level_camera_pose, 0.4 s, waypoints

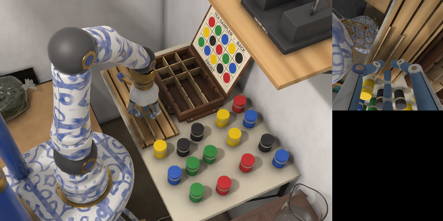R -56 1128 785, 0 100 1, 91 -1 42, 18, tips 0 -17 147, 14 8 146, -15 8 146. Base. Camera 2054, 1 82 57, 100 -1 0
R486782446500600501591499542018t500500500i500500500m500500500 B500500500

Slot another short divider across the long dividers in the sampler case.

R486784446500600500591500542018m500500499
